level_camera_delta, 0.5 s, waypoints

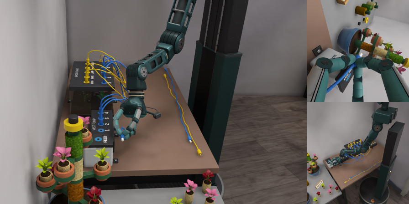R -49 629 981, -22 41 -89, -36 -88 -31, 5, tips 0 -15 152, 3 2 147, -12 7 151. Base. Camera 1529, 4 45 89, 100 -8 0

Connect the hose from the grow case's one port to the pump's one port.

R482505485498497507495t500506497i502501501m507495496 B500500500
